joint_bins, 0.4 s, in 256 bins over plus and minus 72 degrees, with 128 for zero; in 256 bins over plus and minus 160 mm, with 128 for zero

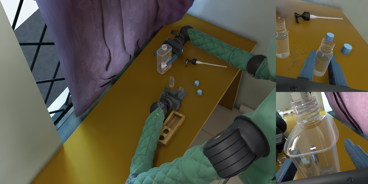R joints 40 14 -27 43 106 -89 77, 892 -114 108, -15 97 -21, 99 15 0, 86. L joints 26 27 -62 85 -69 26 -82, 689 -88 32, 22 -92 -31, -97 -23 0, 24. Torso joints 880. Base. Camera -254 763 1860, 49 -30 -82, -58 -81 -5

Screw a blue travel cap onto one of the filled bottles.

130 133 130 128 129 122 128 111 128 128 128 128 128 128 128 0 128 128 128 128
